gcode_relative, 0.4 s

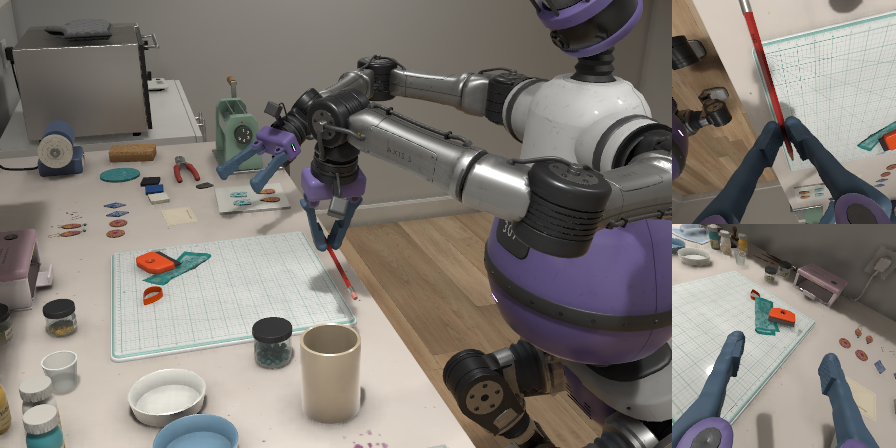R 638 -188 124, 79 43 -44, 48 -88 0, 86. L 552 110 114, 3 -22 -97, 100 6 2, 5. Camera 816 1085 570, -25 -88 -39, -96 28 0

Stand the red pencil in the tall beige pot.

T1 G91 G1 X0.1 Y0.3 Z0.0
T2 G91 G1 X16.8 Y46.2 Z66.0 A-14.6 B-1.1 C6.0 S6.3
